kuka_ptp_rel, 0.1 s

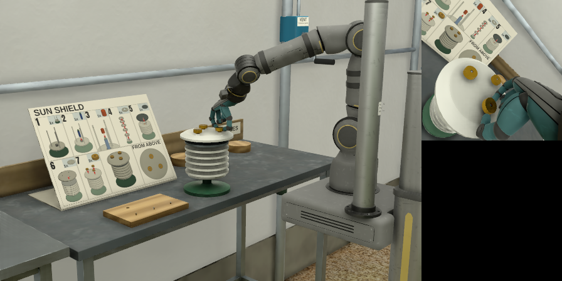R joints -8 -8 31 119 -32 48 67, 394 193 1026, -1 0 -100, 98 -17 -1, 17, tips 14 18 90, 14 60 92, 6 37 54. Torso joints 516. Base. Camera -687 1350 1355, 68 -70 -22, -72 -70 0

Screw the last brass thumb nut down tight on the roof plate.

PTP_REL {A1 -3.69, A2 -0.32, A3 -6.28, A4 0.78, A5 9.22, A6 -3.31, A7 -17.96}
GRIP(18.9)
SET_middle({middle_x 0.0, middle_y 0.0, middle_z 1.0})
